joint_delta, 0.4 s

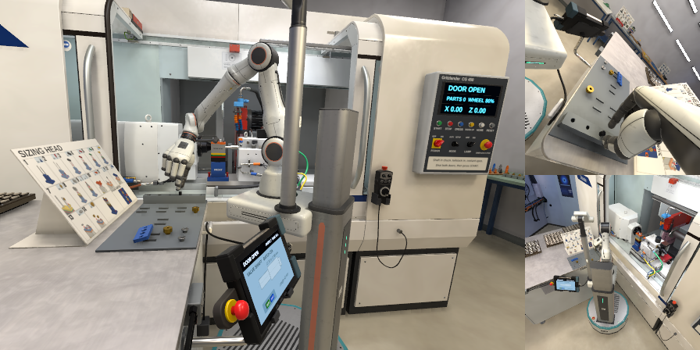R joints -8 7 126 25 72 -161, 424 187 1006, 16 8 -98, -47 88 0, 7, tips 21 46 177, 22 86 178, 9 62 105, -14 57 94, -30 55 84. Torso joints 582. Base. Camera -393 911 1273, 49 -85 -20, -86 -51 4

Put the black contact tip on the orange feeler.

R502526510527474476501t500500500i499501500m500500500l500500500 B500500500
